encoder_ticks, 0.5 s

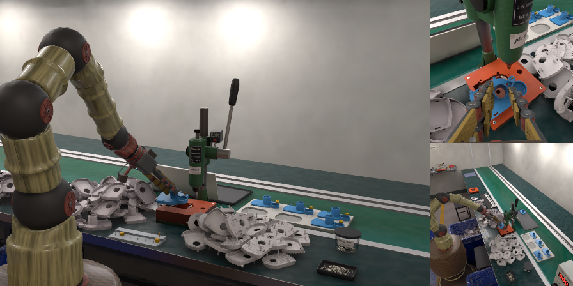R joints -17 -20 71 83 -73 32 106, 640 44 120, 63 -34 -70, -47 -88 0, 27. Torso joints 71. Base. Camera -725 -762 596, 89 42 -20, 43 -90 3
1849,1817,2858,2987,1215,2416,3253,27,71,0,0,2048

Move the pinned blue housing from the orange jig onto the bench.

1857,1610,2965,3129,1109,2333,3286,16,71,0,0,2048
